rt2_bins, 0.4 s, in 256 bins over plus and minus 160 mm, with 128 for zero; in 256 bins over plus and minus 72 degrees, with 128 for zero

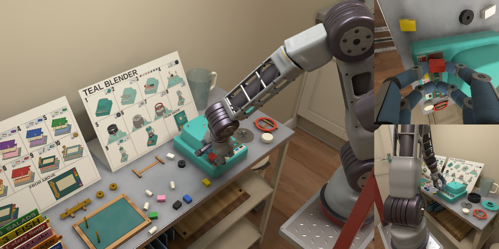R 701 194 85, 28 -32 -91, 95 -2 30, 21, tips 18 -18 147, 18 20 146, -18 7 143, -18 -9 143. Base. Camera 139 881 924, 56 -54 -63, -68 -73 2

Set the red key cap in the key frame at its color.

0 128 128 125 128 128 128 241 128 127 129 128 129 129 128 129 129 128 127 129 128 128 128
